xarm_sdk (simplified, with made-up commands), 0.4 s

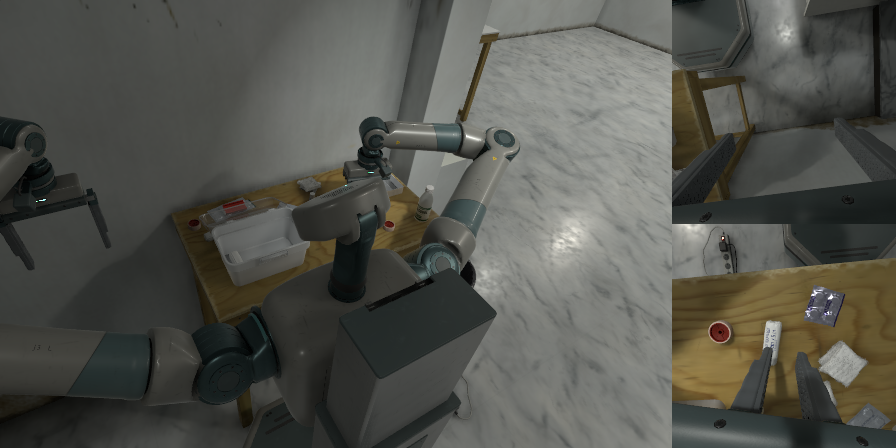R 435 -312 99, 0 1 -100, 23 97 1, 31. L 435 427 247, 0 0 -100, 0 100 0, 128. Base. Camera -324 303 903, 61 -43 -67, -51 -86 9
right.set_servo_cartesian([434.5, -311.8, 98.9, 179.6, 0.0, 166.7])
right.set_gripper_position(203)
left.set_servo_cartesian([434.7, 426.6, 246.7, -179.9, -0.1, -179.9])
left.set_gripper_position(850)
base.move(0.0, 0.0, 0.0)

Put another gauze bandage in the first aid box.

right.set_servo_cartesian([433.1, -332.4, 88.7, 180.1, 0.0, 165.9])
left.set_servo_cartesian([434.9, 426.9, 246.5, -180.0, 0.0, -179.9])
base.move(-0.2, -0.2, 0.0)
